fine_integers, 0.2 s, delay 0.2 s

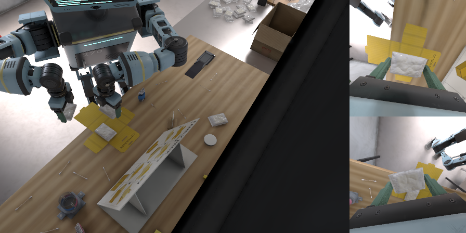R 384 -237 129, 1 0 -100, -87 49 -1, 83. L 433 -70 116, 0 -1 -100, 87 50 -1, 83. Base. Camera 1122 -166 1048, -49 30 -82, 42 90 8
38366,-23742,12883,-15870,27004,-45,8318,43304,-6996,11591,15730,27189,-161,8324,0,0,0

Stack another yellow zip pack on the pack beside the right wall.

38369,-23726,12888,-15870,27003,-45,8046,43632,-6856,9307,15721,27187,-165,8062,-11,14,0
